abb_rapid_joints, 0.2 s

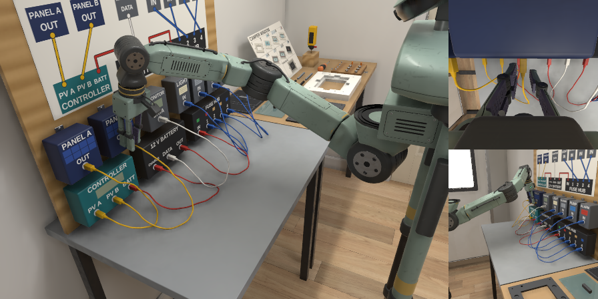R joints 15 111 -77 69 93 -101 56, 821 221 213, 25 -1 -97, 0 -100 1, 24. Torso joints 590. Base. Camera 174 795 648, 45 -73 -51, -87 -49 -6
MoveAbsJ [14.6,111.0,-77.1,68.9,92.8,-101.2,56.1], vmax, fine, tool0;
g_MoveTo 24.1;
Set_torso [590.3];
Set_base [0.0,0.0,0.0];

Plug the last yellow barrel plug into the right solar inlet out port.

MoveAbsJ [16.5,112.7,-76.2,73.0,95.2,-101.9,58.8], vmax, fine, tool0;
Set_torso [591.9];
